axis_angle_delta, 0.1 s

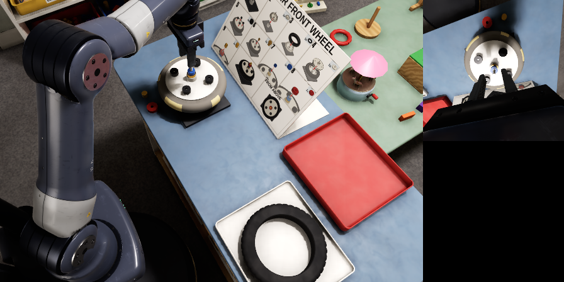R 509 298 178, -1 0 -100, 0 100 0, 37. Base. Camera 249 -266 843, 24 41 -88, 86 -51 0

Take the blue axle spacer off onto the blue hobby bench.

position: 0.8 0.0 -2.4; rotation: -0.38 -0.92 0.07 0.2
base: 0.0 0.0 0.0
